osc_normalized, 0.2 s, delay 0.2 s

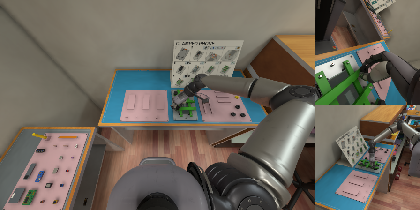R 430 -121 57, 0 -1 -100, -33 94 -1, 18, tips 12 24 104, 20 53 106, 5 55 105, -9 35 47. Base. Head 0 59. Camera 118 -2 603, 52 0 -86, 0 -100 0

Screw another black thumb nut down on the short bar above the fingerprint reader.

[-0.009, 0.012, 0.005, 0.007, 0.015, -0.584, 0.94, 0.000, 0.000, 0.000, 0.000, 0.000, 0.000, 0.000, 0.000, 0.000, 0.000, 0.000, 0.000, 0.000, 0.000, 0.000, 0.000, 0.000]
